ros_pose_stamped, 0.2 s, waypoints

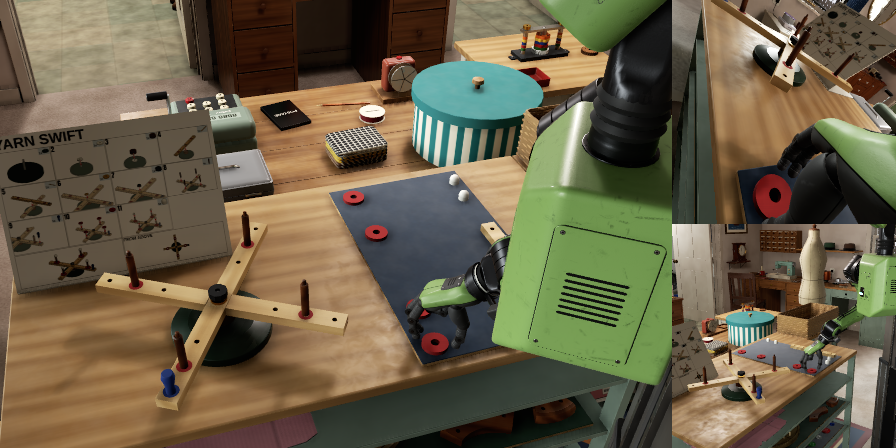R 237 -264 33, 0 0 -100, 100 -8 0, 54, tips 15 12 125, 24 81 125, 7 81 125, -10 40 66. Base. Camera 101 628 947, 27 -75 -60, -94 -35 1
pose: {position: {x: 0.2371, y: -0.2636, z: 0.0331}, orientation: {x: 0.734, y: 0.680, z: 0.002, w: 0.000}}
gripper: {position: 0.0539}
thumb: {thumb_x: 0.0152, thumb_y: 0.0122, thumb_z: 0.1245}
index: {index_x: 0.0236, index_y: 0.0812, index_z: 0.1253}
middle: {middle_x: 0.0065, middle_y: 0.0811, middle_z: 0.1254}
ring: {ring_x: -0.0100, ring_y: 0.0404, ring_z: 0.0658}
base: {forward: 0.0000, left: 0.0000, turn_left: 0.000}

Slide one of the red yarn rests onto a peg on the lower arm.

pose: {position: {x: 0.2374, y: -0.2624, z: 0.0200}, orientation: {x: 0.738, y: 0.675, z: 0.002, w: 0.000}}
gripper: {position: 0.0536}
thumb: {thumb_x: 0.0153, thumb_y: 0.0123, thumb_z: 0.1245}
index: {index_x: 0.0244, index_y: 0.0808, index_z: 0.1253}
middle: {middle_x: 0.0065, middle_y: 0.0812, middle_z: 0.1253}
ring: {ring_x: -0.0100, ring_y: 0.0404, ring_z: 0.0659}
